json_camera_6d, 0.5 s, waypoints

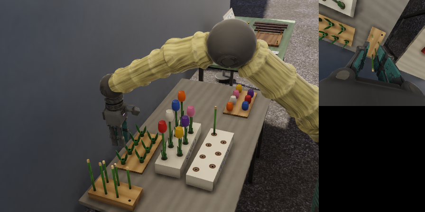R -149 127 1219, 6 85 53, -28 52 -80, 25. Base. Camera 1043, -5 -85 -53
{"arm": {"position": [-0.149, 0.127, 1.219], "rotation": [0.957, 0.104, -0.271, -0.284, 0.522, -0.804], "gripper": 0.025}, "base": [0.000, 0.000, 0.000]}

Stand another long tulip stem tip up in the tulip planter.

{"arm": {"position": [-0.195, 0.182, 1.206], "rotation": [0.957, 0.109, -0.267, -0.284, 0.520, -0.806], "gripper": 0.025}, "base": [0.000, 0.000, 0.000]}
